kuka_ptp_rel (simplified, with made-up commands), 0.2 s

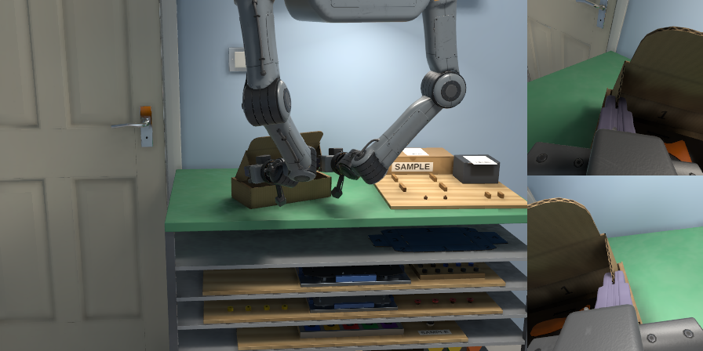R joints -2 16 -76 65 73 -2 44, 369 -131 957, 98 -4 -19, -5 -100 -6, 2. L joints -18 3 -42 70 51 20 24, 363 114 958, 98 9 -19, 10 -99 7, 2. Torso joints 711. Base. Camera -1380 852 1442, 88 -40 -25, -41 -91 0

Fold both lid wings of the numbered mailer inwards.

R: PTP_REL {A1 -0.04, A2 0.07, A3 -0.03, A4 -0.01, A5 0.06, A6 0.15, A7 0.04}
R: GRIP(19.9)
L: PTP_REL {A1 -0.11, A2 0.06, A3 -0.02, A4 0.11, A5 0.03, A6 0.00, A7 -0.01}
L: GRIP(2.9)
